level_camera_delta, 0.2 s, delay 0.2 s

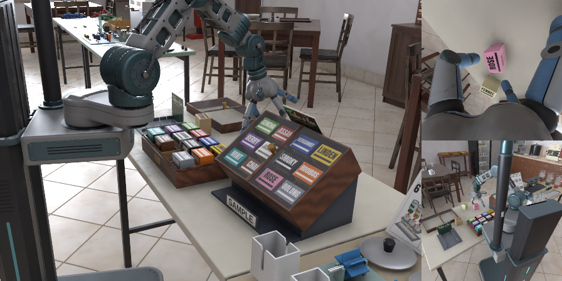R 199 475 1371, 31 95 5, -61 15 78, 72, tips 0 -46 158, 124 0 137, 0 45 158, -126 0 136. Base. Camera 594, 0 37 93, 100 -1 0

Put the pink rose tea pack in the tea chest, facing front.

R507499500481424521499t500499500i502500498m500500500 B500500500
